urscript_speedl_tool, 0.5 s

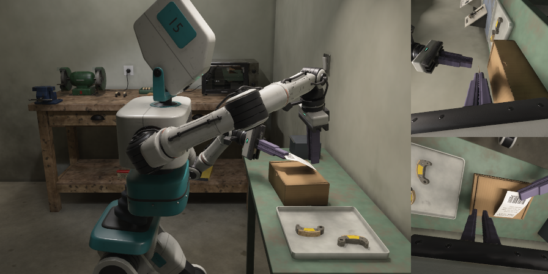R 335 401 1125, 13 98 15, -9 -14 99, 14. L 264 427 1233, 64 11 -76, -19 98 -2, 0. Base. Camera 1418, 0 28 96, 100 1 0

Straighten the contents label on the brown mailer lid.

speedl(in_tool([0.000, 0.000, 0.000, 0.00, 0.00, 0.00]), a=5) # right
rq_move(227) # right
speedl(in_tool([0.018, 0.001, 0.015, 0.00, -0.01, 0.00]), a=5) # left
rq_move(255) # left
set_base([0.000, 0.000, 0.000])
